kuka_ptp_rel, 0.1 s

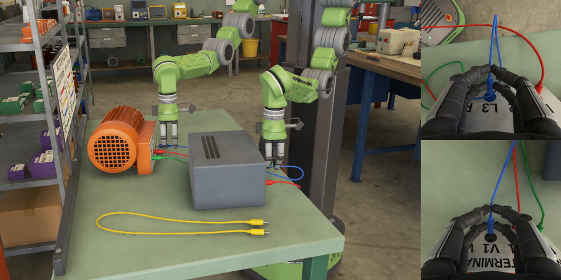R joints -14 39 11 44 142 114 104, 629 -60 51, 0 0 -100, 62 79 0, 0, tips 18 -7 147, 18 9 147, -18 11 147, -18 -13 147. L joints 12 7 23 79 127 139 -12, 512 283 52, 1 -1 -100, 60 80 0, 0, tips 18 4 147, 18 -7 147, -18 -13 146, -18 10 146. Torso joints 728. Base. Camera 1353 950 558, -62 -69 -37, -74 67 -1

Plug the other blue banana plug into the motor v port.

R: PTP_REL {A1 0.22, A2 0.49, A3 -0.37, A4 -0.46, A5 0.26, A6 -0.47, A7 0.03}
L: PTP_REL {A1 -0.23, A2 0.48, A3 -0.24, A4 -0.37, A5 0.17, A6 -0.24, A7 0.40}
